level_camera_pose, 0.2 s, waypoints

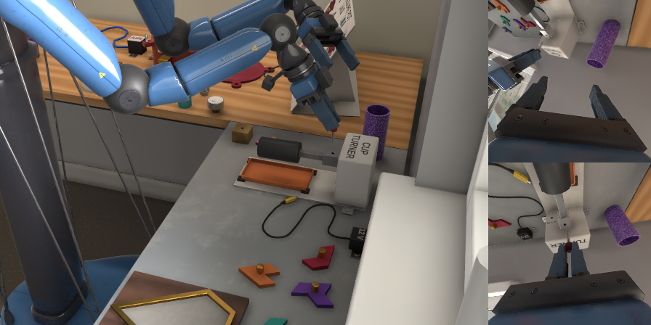R 185 646 1097, 53 84 -15, 28 -1 96, 12. L 221 594 1271, 43 47 -77, 77 26 58, 82. Base. Camera 820, 0 57 82, 100 0 0
R546662524553584485528499596012 L555648568543547423577526558082 B500500500

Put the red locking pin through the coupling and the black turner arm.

R547664523552584484531499595000
